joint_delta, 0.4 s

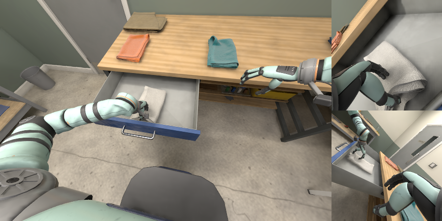R joints 48 76 -22 111 123 -65 -10, 524 -217 907, 11 22 -97, 44 86 25, 52, tips 13 7 105, 18 71 105, 3 71 105. L joints 41 61 -45 126 63 -96 96, 449 211 704, -18 0 -98, -98 0 18, 53, tips 12 -6 104, 18 -72 106, 4 -72 105. Torso joints 142. Base. Head 12 46. Camera 205 16 1231, 47 14 -87, 19 -98 -5

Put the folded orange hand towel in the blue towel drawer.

R500500500500500500500501t500500500i500500500m500500500 L552535514519654441526501t500500500i500499499m500500500 B500500500
